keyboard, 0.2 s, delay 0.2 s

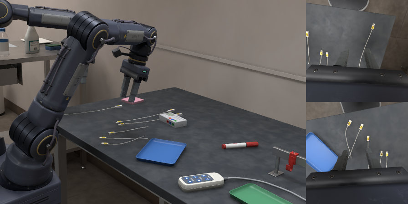R -72 409 1400, -23 97 -8, -57 -6 82, 46. L -274 405 1598, -9 99 -7, -68 -1 74, 38. Camera 568, 1 29 96, 100 -4 0

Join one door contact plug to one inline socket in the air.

R> a9 f20 s3 k3 e5 j6 x27 L> d32 f23 s12 k2 e2 j2 x20
